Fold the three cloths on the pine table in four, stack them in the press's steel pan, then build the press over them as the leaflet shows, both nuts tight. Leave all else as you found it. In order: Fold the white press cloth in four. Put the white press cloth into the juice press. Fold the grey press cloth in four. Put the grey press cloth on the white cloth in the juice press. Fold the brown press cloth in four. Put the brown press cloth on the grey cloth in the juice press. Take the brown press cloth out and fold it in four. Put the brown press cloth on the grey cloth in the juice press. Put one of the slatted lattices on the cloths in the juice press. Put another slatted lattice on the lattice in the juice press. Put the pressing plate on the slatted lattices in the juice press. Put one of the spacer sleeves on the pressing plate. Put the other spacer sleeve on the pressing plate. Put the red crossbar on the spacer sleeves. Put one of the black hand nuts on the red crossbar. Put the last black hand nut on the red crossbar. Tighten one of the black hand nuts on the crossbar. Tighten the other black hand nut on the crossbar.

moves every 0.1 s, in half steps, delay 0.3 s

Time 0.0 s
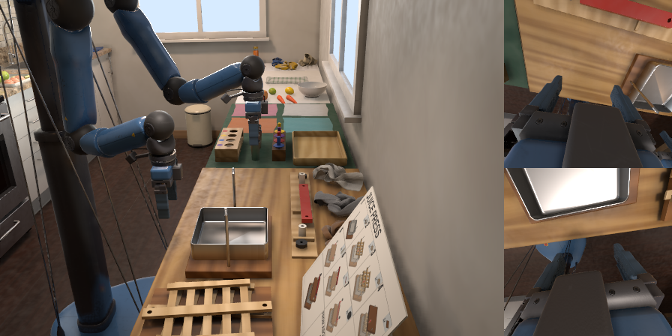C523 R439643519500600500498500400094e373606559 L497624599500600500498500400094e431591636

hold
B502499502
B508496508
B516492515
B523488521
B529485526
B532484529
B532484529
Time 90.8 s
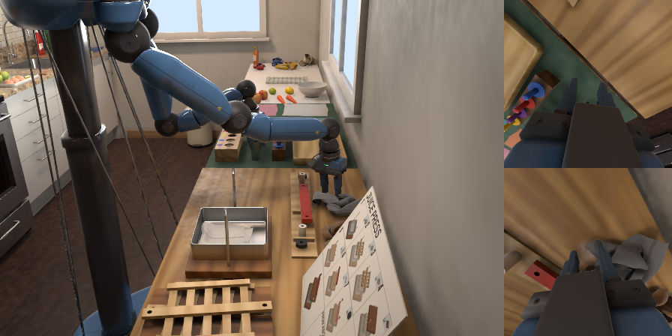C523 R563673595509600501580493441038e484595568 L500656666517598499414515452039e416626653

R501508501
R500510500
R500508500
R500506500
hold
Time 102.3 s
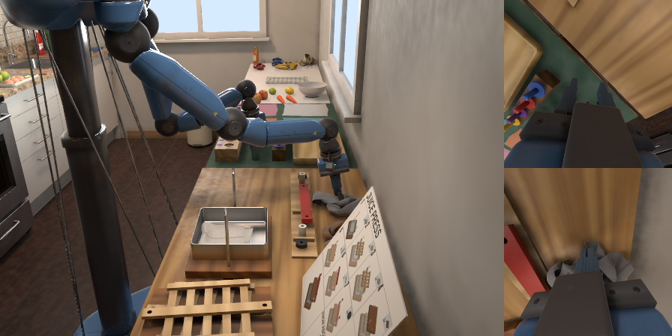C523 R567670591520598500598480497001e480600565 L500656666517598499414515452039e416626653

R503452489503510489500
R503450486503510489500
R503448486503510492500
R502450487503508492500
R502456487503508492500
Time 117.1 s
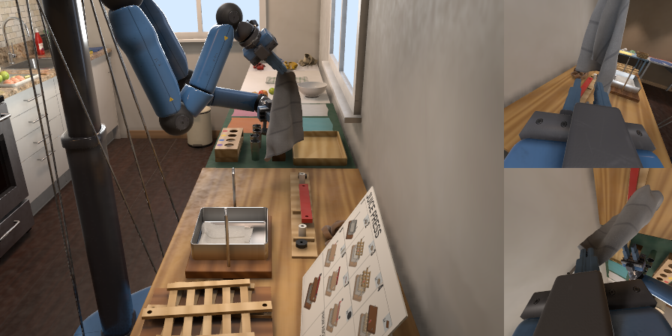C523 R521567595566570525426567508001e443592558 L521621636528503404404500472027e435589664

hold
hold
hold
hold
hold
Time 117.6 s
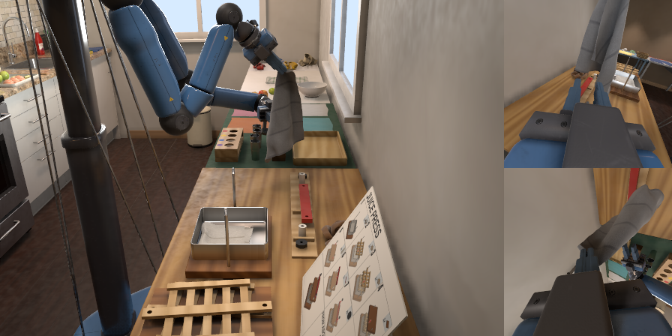C523 R521567595566570525426567508001e443592558 L521621636528503404404500472027e435589664

hold
hold
hold
hold
L497490486501494501500
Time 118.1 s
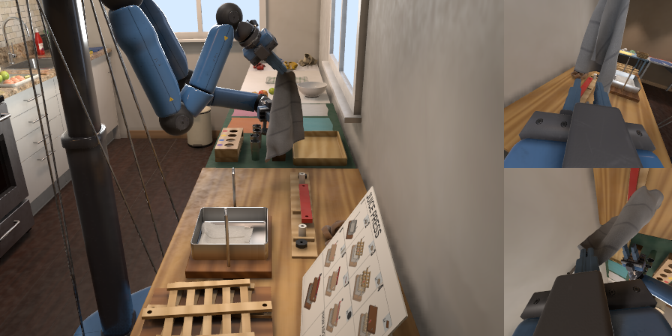C523 R521567595566570525426567508001e443592558 L521621636528503404404500472027e435589664

L495478472506486503500
L494472459507480504500
R497498497 L492466452507478504500
L494466450508474503500
L498472455510472504500
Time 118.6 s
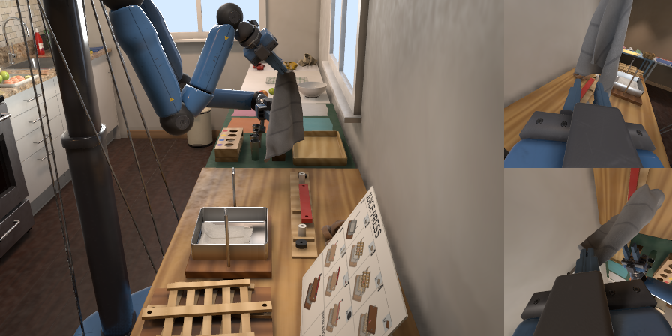C523 R522568595566570525426567508001e443592558 L520617630537507407407499463027e425593659

L502482459507474504500
L503490463506478503500
L505496468504486501500
L508500468
L515502469
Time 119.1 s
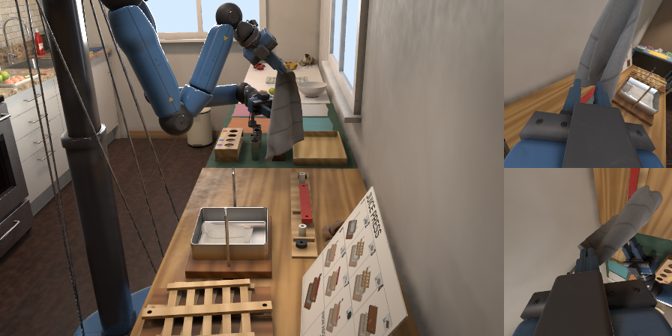C523 R521567594566570525426567508001e443592558 L520611619555516418417499444027e410596653

L519504473
L520506478
L522506482
L517506489
L513506493
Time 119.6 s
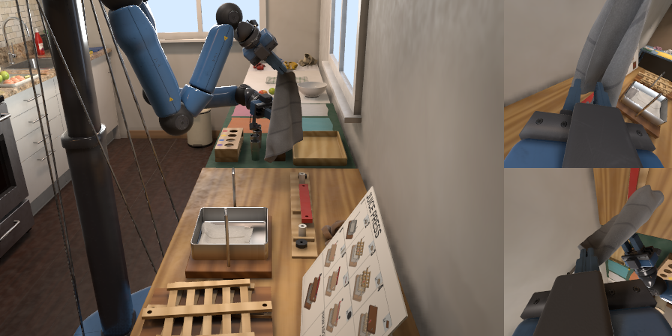C523 R521567594566570525426567508001e443592558 L524612610559517421420500440027e410596652

hold
hold
hold
L500500500
hold
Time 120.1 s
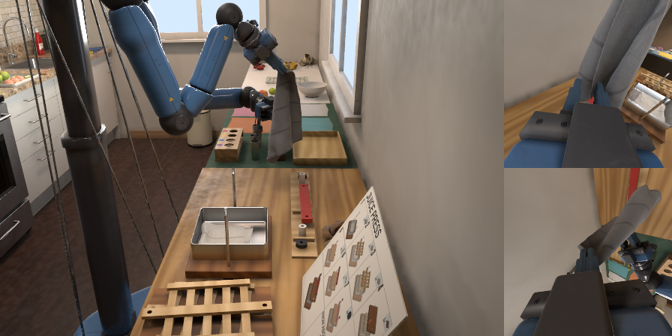C523 R521567594566570525426567508001e443592558 L527613608559517421420500440027e413596652

hold
hold
hold
hold
hold
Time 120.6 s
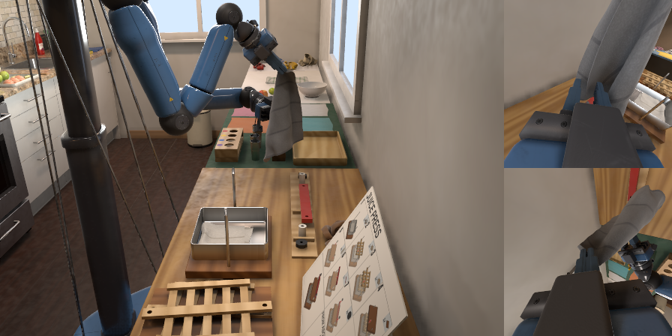C523 R521568594566570525426567508001e443592558 L527613608559517421420500440027e413596652

hold
hold
hold
hold
hold
hold
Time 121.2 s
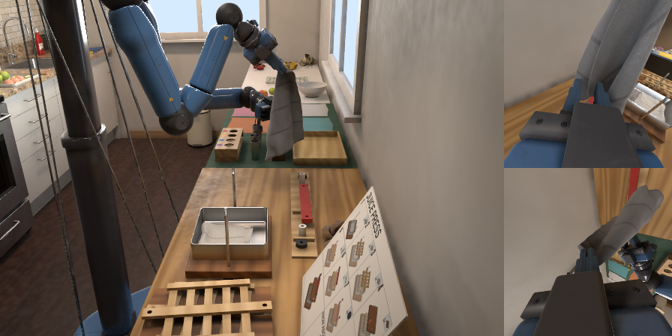C523 R521567594566570525426567508001e443592558 L527613608559517421420500440027e413596652

hold
L503500497
L504500496500500500473
hold
hold
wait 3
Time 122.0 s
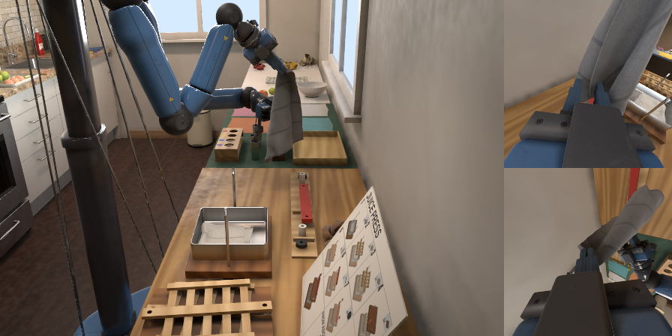C523 R521568594566570525426567508001e443592558 L528613608559517421420500440027e414595652

hold
hold
hold
hold
hold
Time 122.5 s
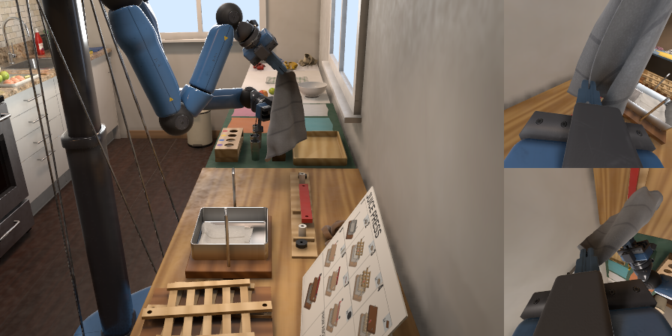C523 R521567594566570525426567508001e443592558 L528613608559517421420500440002e414595652

L499500499
hold
hold
hold
hold
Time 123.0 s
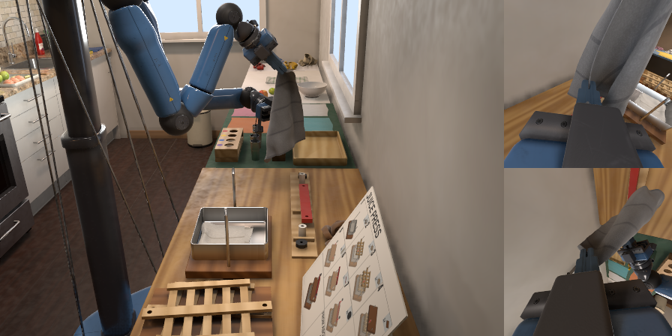C523 R521567594566570525426567508001e443592558 L528613608559517421420500440002e414596652

hold
hold
hold
hold
hold
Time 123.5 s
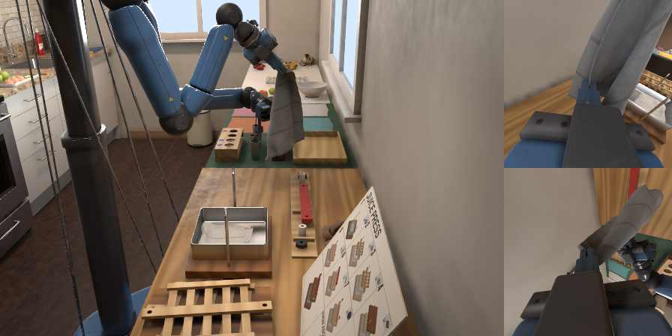C523 R521567594566570525426567508001e443592558 L528613608559517421420500440002e414596652

hold
hold
hold
hold
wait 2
R500500500500502500500 L501496510507500499500
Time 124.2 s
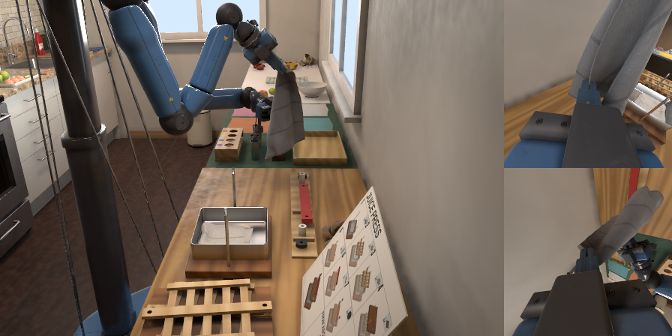C523 R521567594566570525426567508001e443592558 L528613608559517421420500440002e414596652

R501500499497502500500 L501494521516500499500
R501502496497502500500 L501492530521500502500
R501504496497502500500 L501490535525500500500
R501506496497504500500 L499488540530502499500
R501508496494504500500 L501486541531500498500
R503508497494502500500 L502486540533500499500
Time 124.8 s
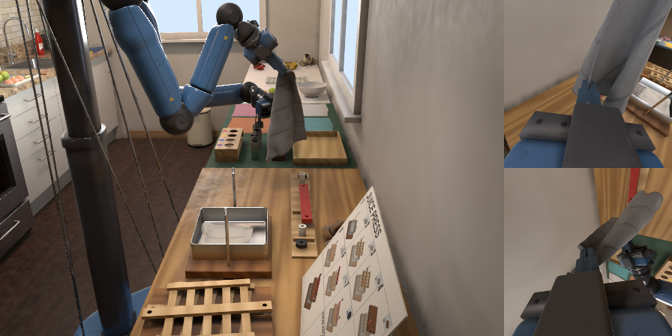C523 R522568594567571524426567508001e443592558 L528612612559525423420506441002e414596652

R503508497497502500500 L502484537533500499500
R503510494496504501500 L501484533533500499500
R503510494496504501500 L498484530531502498500
R501512496496504501500 L499482528533502496500
R500514494494502503500 L499480528533502496500
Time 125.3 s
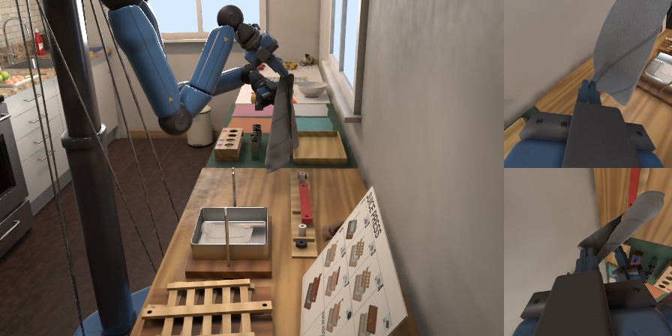C523 R523570593567571519426567508001e442592558 L528608623559546433420524445002e416595653

R501514496494502503500 L497478525533502496500
R501516496496504501500 L498478524533502496500
R501518496496504501500 L498480524533502496500
R501518496494502503500 L498480521531502495500
R501520496494502503500 L497478520531502495500
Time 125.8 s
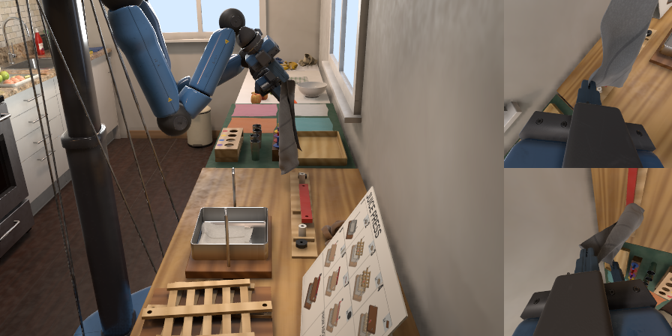C523 R523574592566574513425566506001e441592558 L528603631559563449420541457002e419595653

R501522496496502501500 L497480520533502496500
R501524499494504503500 L497482517533504499500
R503526497493504504500 L497482517533504499500
R503528497493502504500 L498482516531504498500
R503532497493502504500 L498484516531504498500
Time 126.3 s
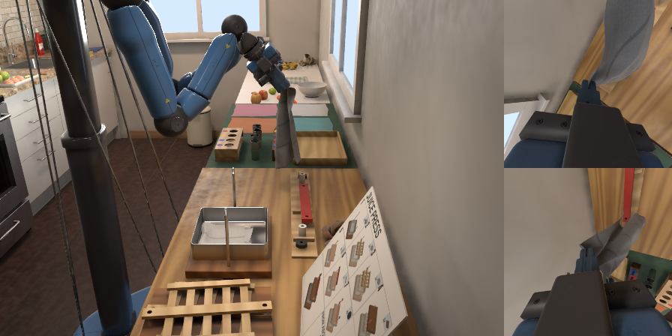C523 R524580591565575507424565505001e439593557 L527597637561574472421556476002e423594652

R503530497494502503500 L497484514530504499500
R501526499494502503500 L497486511525502500500
R500520497 L498490507518502499500
R501516499499502501500 L499492504513502499500
R500508500499500501500 L499496501507500499500
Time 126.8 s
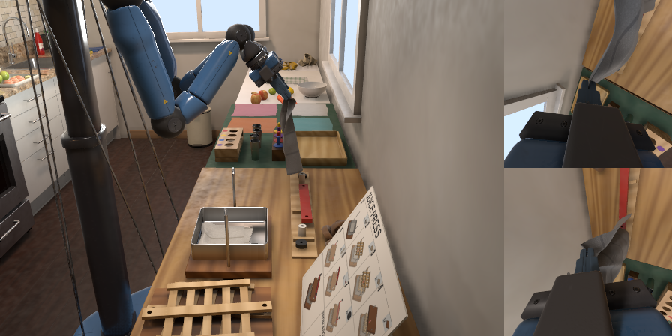C523 R525588590563578501422563503001e437594556 L526593641561579490421561494002e426593650

L499498501503500500500
hold
L500500500
hold
hold
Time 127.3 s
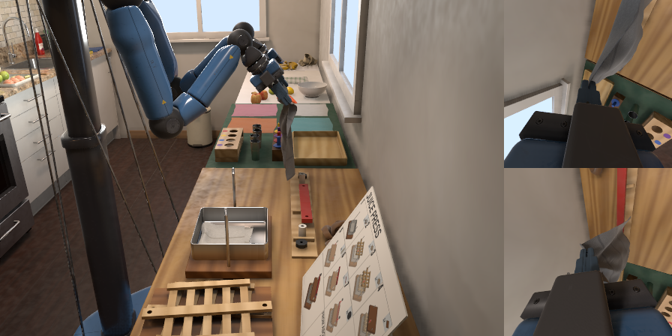C523 R525591590562579499421562502001e436594556 L526591643561579498421561502002e426593649

hold
hold
R500500500
hold
hold
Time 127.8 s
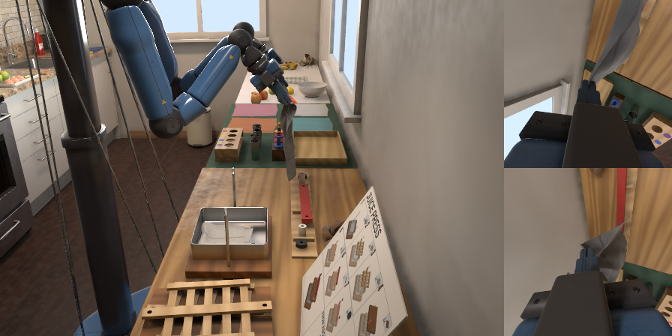C523 R525591590562579499421562502001e436594556 L526591643561579498421561502002e426593649

hold
hold
hold
hold
hold
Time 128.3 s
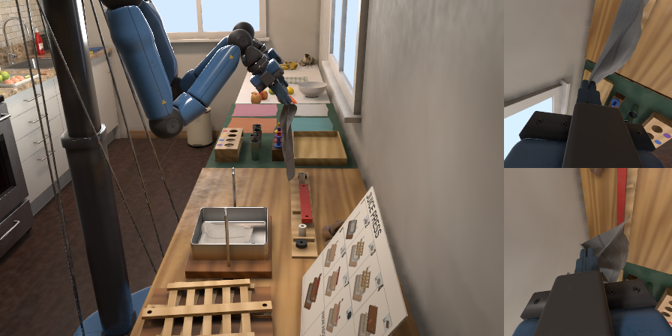C523 R525591590562579499421562502001e436594556 L526591643561579498421561502002e426593649

hold
hold
hold
hold
hold
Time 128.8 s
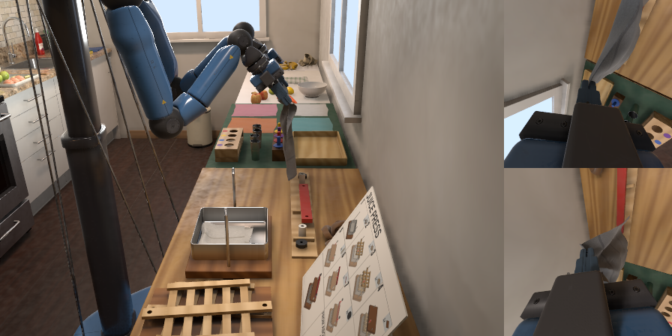C523 R525591590562579499421562502001e436594556 L526591643561579498421561502002e426593649

hold
hold
hold
hold
hold
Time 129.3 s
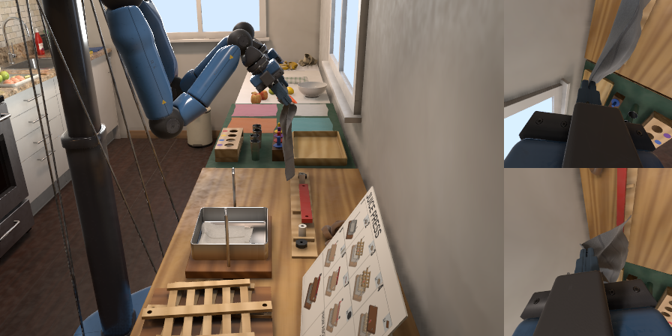C523 R525591590562579499421562502001e436594556 L526591643561579498421561502002e426593649

hold
R497512497 L499512501
R493526496500502503500 L494526503500500503500
R490536496500502506500 L490536504501500504500
R486542497500500506500 L486542505501500504500
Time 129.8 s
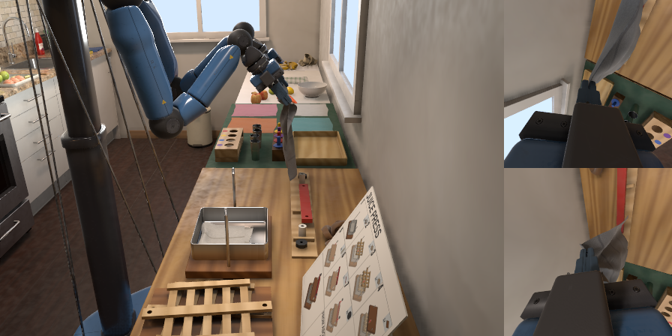C523 R525591590562579499421562502001e435594555 L526592643561579498421561502002e426593649

R482546495500498506500 L481546507500500506500
R477546494501500507500 L479544504500500506500
R473542495501500507500 L474542502500500506500
R470538498500500506500 L469540502501500507500
R468536498500500506500 L466536502500500506500
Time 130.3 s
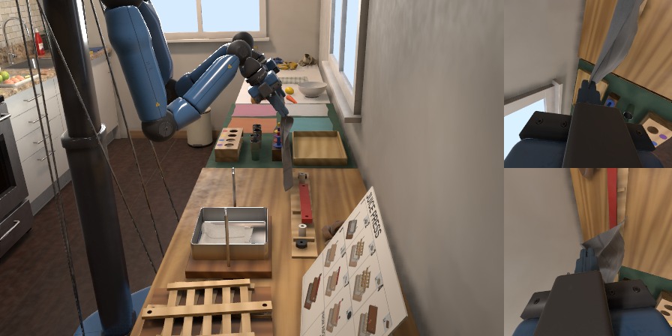C523 R522601589559581499419559502001e430595552 L523602644558581498419558502002e420595650

R465536498500500506500 L466536502500502506500
R463534499501500507500 L463534502501502507500
R462530501501500510500 L462530501501500510500
R460528502501500510500 L460530502500500511500
R460528502501500510500 L460530502500500511500
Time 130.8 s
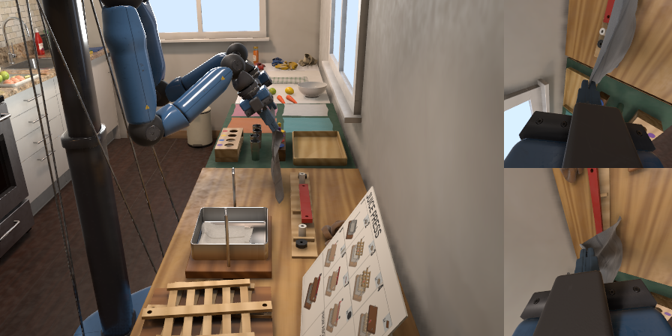C523 R514613588554584499416554502001e422596547 L515613645553585498415553502002e411596651

R458530502500500511500 L459528501501500510500
R456530501500500511500 L456528501501500510500
R458530499500500511500 L458530502500500511500
R458532502501500510500 L458532502500500511500
R459536504501500510500 L459536501501500510500
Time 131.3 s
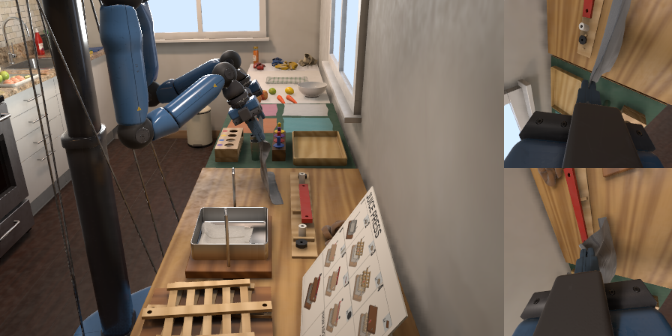C523 R501622588545589499411545502001e415596541 L503622645544590499410544502002e400596651

R459538501500500511500 L459538501501500510500
R459538501500500511500 L459540501500500511500
R459540501500500511500 L460540502500500511500
R460542502501500510500 L460542502500500511500
R460542502501500510500 L459542501501500510500
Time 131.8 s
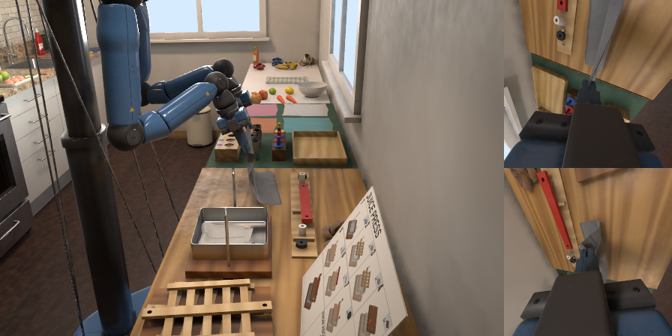C523 R491631588537593499407537502001e411595537 L492631645536593499407536502002e393596652

R459542501500500511500 L459540501500500508500
R459538501501500510500 L460538502498500510500
R462538501501500510500 L460538502500500511500
R462536501501500510500 L462536501501500510500
R462536501501500510500 L465536501501500510500
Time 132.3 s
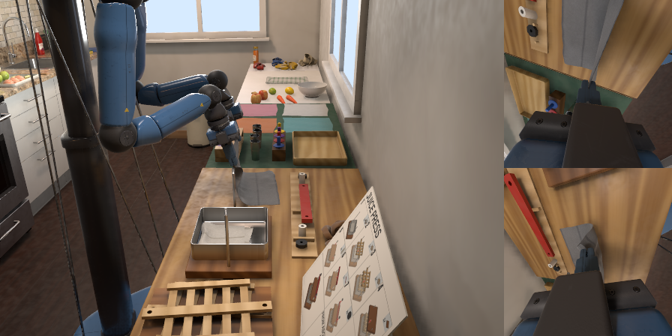C523 R480642589528596499404528502001e408595533 L481642645527596499404527502002e386594653

R465536501501500510500 L463536502500500508500
R465534501501498510500 L462534501500500508500
R465532501501500510500 L465532501500500508500
R467528501500500508500 L467528501500500508500
R472524502500500508500 L473526501501500507500
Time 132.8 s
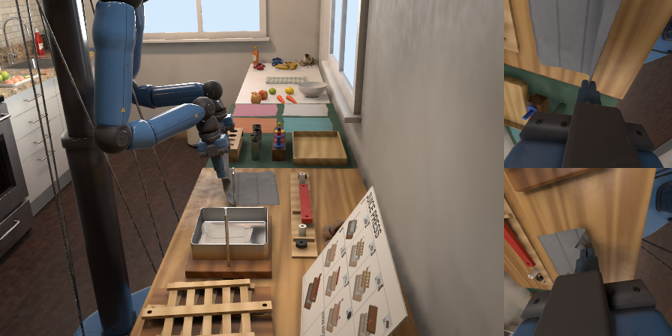C523 R469653589519598500402519503001e405594529 L470653646518598499402518502002e380593653

R479520501 L480520500500500506500
R486514500501500504500 L484514501500500506500
R492506500
L497500500
hold
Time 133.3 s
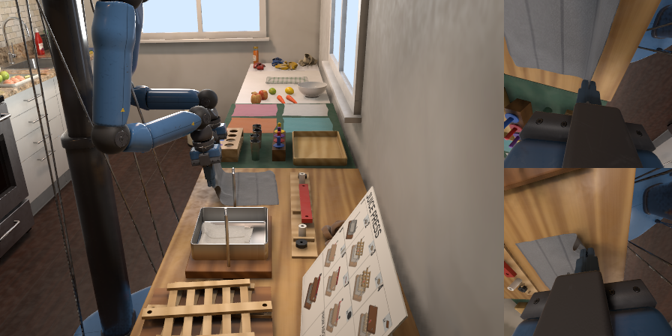C523 R461660589512599500401512503001e405593526 L462661646511599499401511502002e377592654

hold
hold
hold
R507490502 L506490500
R514478500499500501500 L511478500
R521468499500498503500 L520470500500500503500
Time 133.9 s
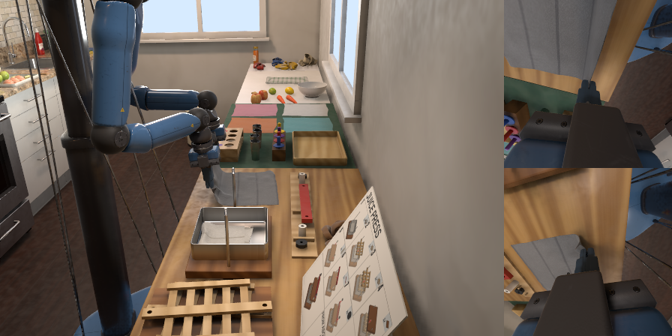C523 R460661589511599500401511503001e405593526 L461661646510600499401510502002e376592654

R527462499500498503500 L525466500500498503500
R533464499 L530466502500498503500
R537468501499498504500 L532470502501498504500
R538476499 L535478502500498506500
R542484501499498504500 L537488501500498506500
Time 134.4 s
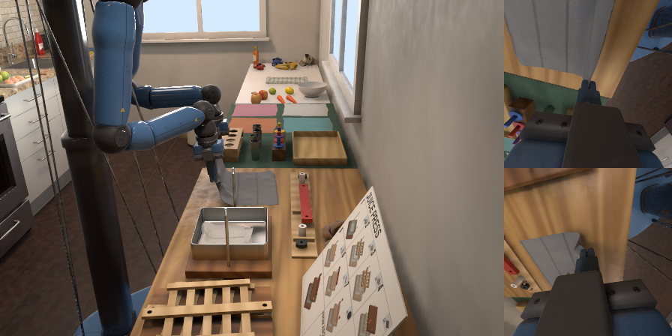C523 R464655589509600501400509502001e405594529 L465655646509600499400509502002e380593653

R547492499500498506500 L540494501500498506500
R548494498500498508500 L544496499501500507500
R550496499500500508500 L545498501500500508500
R551498501500500508500 L548498501500498508500
R550498499500498508500 L545500501500498508500
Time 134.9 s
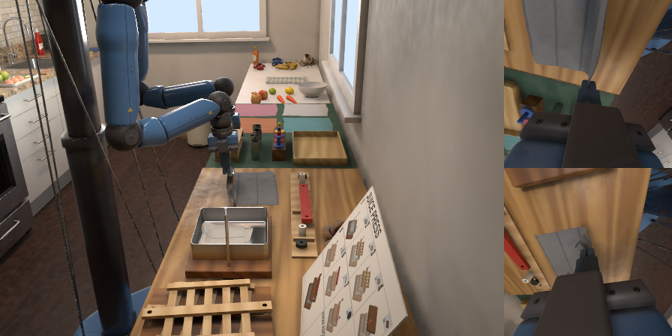C523 R477649589504600500400504500001e413596540 L476650647504600500400504500002e396596652

R547500499500498508500 L542500501501498510500
R544506499500500508500 L542506501501500510500
R542514501501500510500 L540512501500500508500
R542522501501500510500 L538522502500500508500
R542528501500500508500 L538528502501500510500
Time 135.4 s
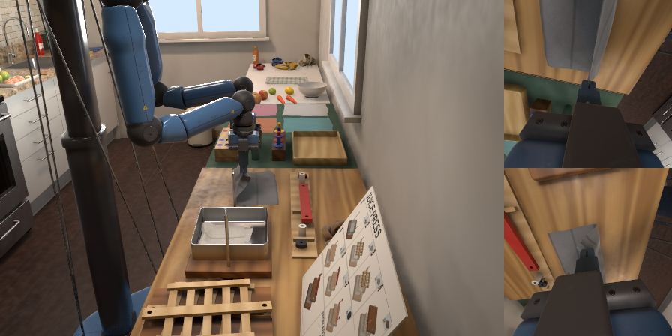C523 R490648589496600500400496499001e424596547 L487650647496600500400496499002e410596651

R540532501500500508500 L537532501501500510500
R538536499501500510500 L535534499500500508500
R535536499501500510500 L533534499500500508500
R533534499500500508500 L531532501501500510500
R530536499500500508500 L528532501501500510500
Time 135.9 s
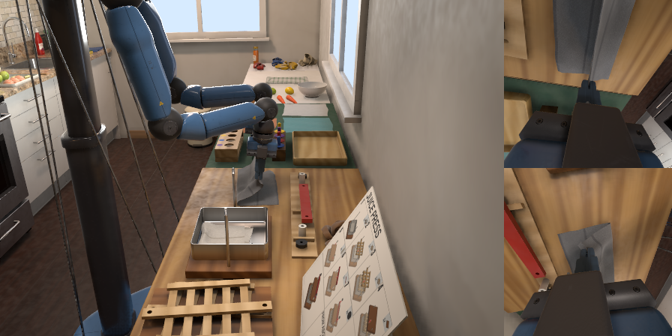C523 R501655589487599500401487499001e437594553 L498657647486599500401486499002e427593650

R528538501500500508500 L528534501500500508500
R523534500500500508500 L523532500500500508500
R520530500501500507500 L520528500500500506500
R514526500500500506500 L514524500500500506500
R510518499500500503500 L508516500
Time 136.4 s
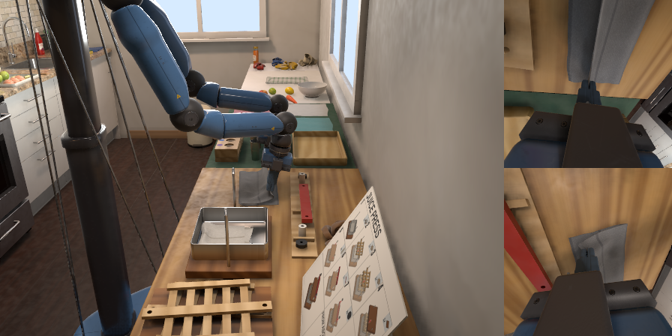C523 R511667589477597501403477499001e455587559 L508668647476597500403476499002e447585650

R504508499 L504506499
R500502500500500500500 L500500500500500500500
hold
hold
L500500500
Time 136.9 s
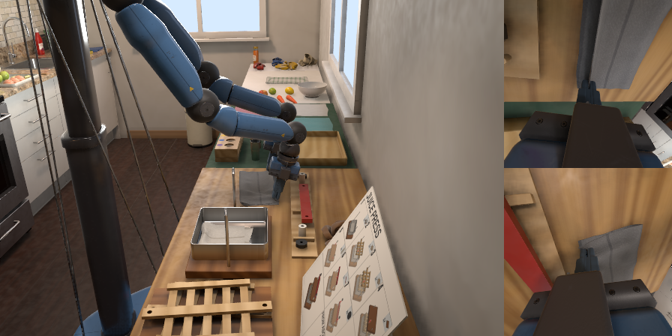C523 R514672589473596501404473499001e461584561 L511672647472596500404472499002e455580649

hold
R501500499500500500510 L501502499500500500510
R504500499500500497507 L504502499500500497507
R509500497500500497516 L507502499500500497516
R510502496500500497500 L508502500501500496500
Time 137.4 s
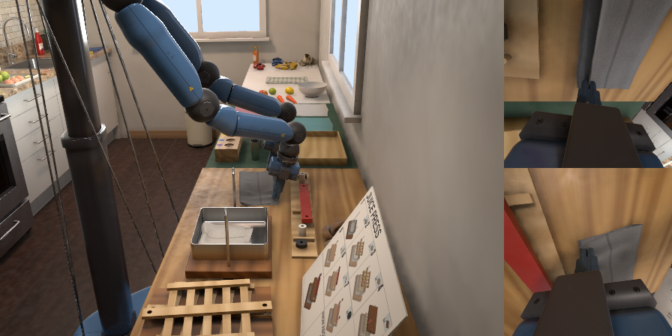C523 R514672589473596501404473499001e462584561 L510672647472596500404472499002e456580649

R514502495500500494508 L514502500500500494517
R514502492500500492500 L520502500499500493500
R514500489499500490500 L524500502499500490503
R516500488499500490500 L524500502500500489500
R512502489500500492500 L518500502
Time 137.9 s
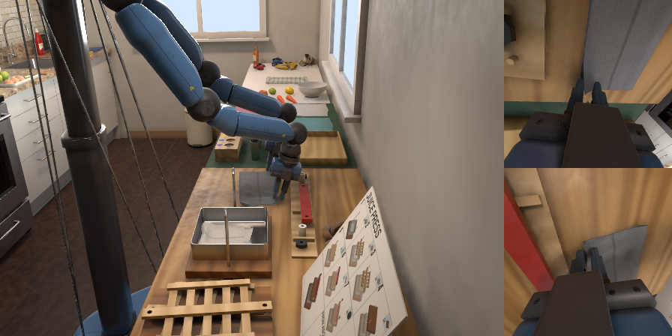C523 R516673588476597501403476499020e462584561 L513673647476597500403476499021e456579649

L508500500500500497500
R500500500500500500503
hold
hold
hold
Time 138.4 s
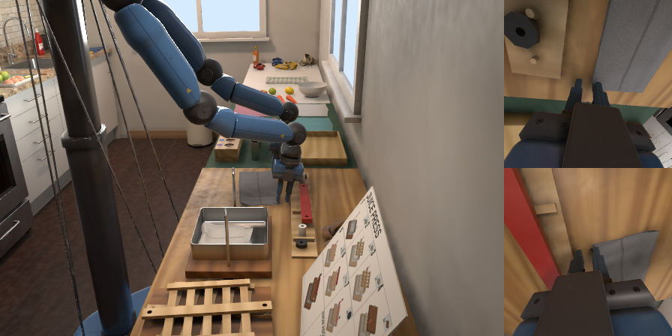C523 R520673586483599501401483499019e460585560 L518674648482598500402482499024e458578650

hold
hold
R500478497500498497500 L497476500501494499503
R501454496500494492506 L497454500501488496505
R502442493500488489500 L494448500503482494500
R500440489500484489500 L492452500503478494506
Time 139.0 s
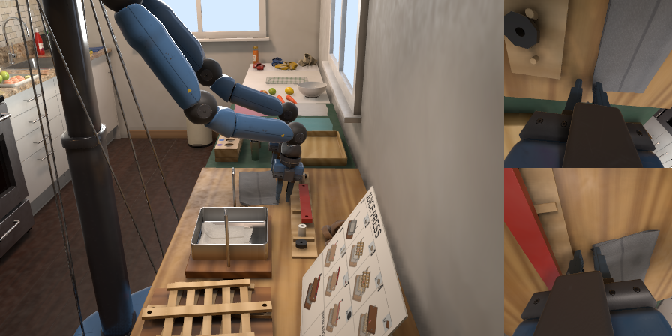C523 R520673586483599501401483499022e460585560 L518674648482598500402482499024e458578650

R500444483500478489500 L490464501503474494500
R502452476499472487505 L487474501501468496500
R503458469499468487500 L486482503503466497500
R503460463499468490500 L483484503503468497503
R504462460499470490500 L479486504503468497500
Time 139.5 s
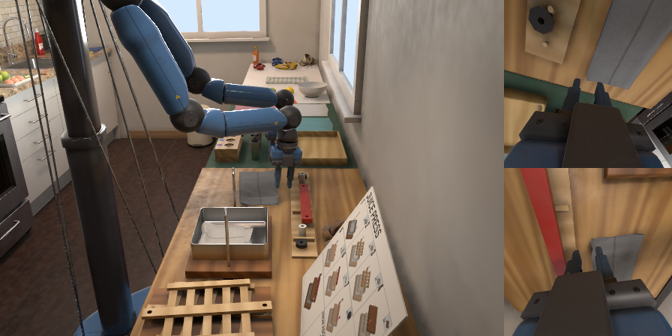C523 R520659583493600500401493486028e450590556 L516662648487599500403488481030e446585650

R502466456499468487504 L479488504503466494500
R501472455499468487500 L479492504503466494500
R502478453497470489500 L479494504503468497504
R502482453497470489500 L482496504503468497500
R502486453497470491504 L484498501501468496500
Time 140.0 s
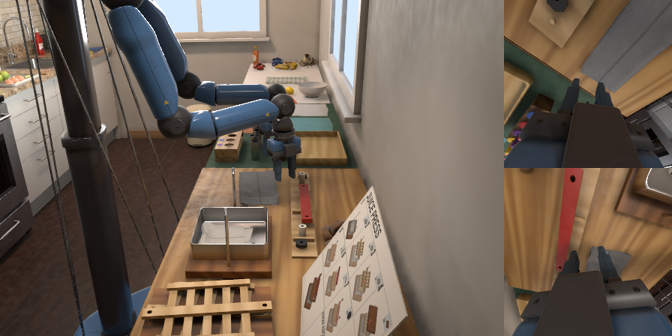C523 R521647572506600499411505454037e440594550 L511657648492600499415493448033e435590651

R502490453496470493500 L486500500500468497500
R501492452496468496500 L486500500499468499503
R499492450494468497500 L484500498499466499500
R500492448493470498503 L486502500497466500500
R500492445493470498500 L486502500497468500500
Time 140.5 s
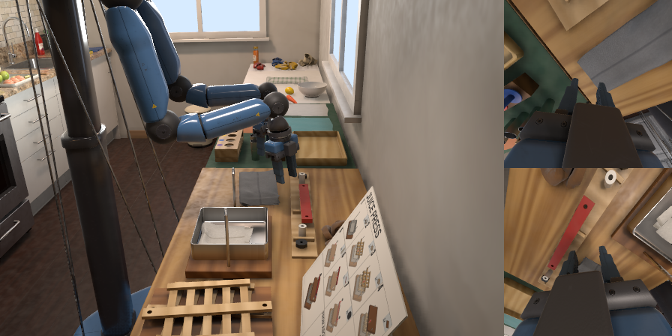C523 R522643560515599500427511433041e435595547 L507656649495600499433496426037e429592651

R500494445493468498500 L487502498500468500503
R500496442494468497500 L489504497499468499500
R501494441494470497503 L487506496497468500500
R500494439494470497500 L486506497497466500500
R500496439492470497500 L490506498499468499503
